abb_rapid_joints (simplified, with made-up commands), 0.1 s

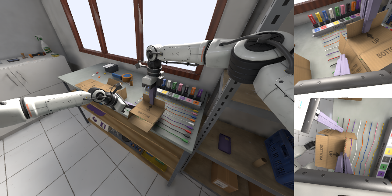R joints 109 8 -120 55 -56 82 -11, 578 -93 118, -4 2 -100, 75 -66 -4, 2. L joints 87 30 -104 79 -75 30 -20, 622 9 44, 36 -62 -70, -87 -50 0, 0. Torso joints 317. Base. Head -7 38. Camera 155 -10 479, 78 -9 -61, -12 -99 0
T_ROB_R: MoveAbsJ [109.5,8.3,-120.4,54.7,-56.0,81.5,-10.9], v10, fine, tool0;
T_ROB_R: g_MoveTo 2.1;
T_ROB_L: MoveAbsJ [87.3,29.5,-103.8,79.2,-75.2,30.3,-19.7], v10, fine, tool0;
T_ROB_L: g_MoveTo 0.0;
Set_torso [317.1];
Set_base [0.0,0.0,0.0];
Set_head [-6.9,37.9];

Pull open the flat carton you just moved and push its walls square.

T_ROB_R: MoveAbsJ [108.0,3.8,-120.4,49.4,-56.8,81.4,-11.5], v300, fine, tool0;
T_ROB_R: g_MoveTo 0.0;
T_ROB_L: MoveAbsJ [86.1,29.2,-103.2,77.6,-74.1,31.3,-21.9], v80, fine, tool0;
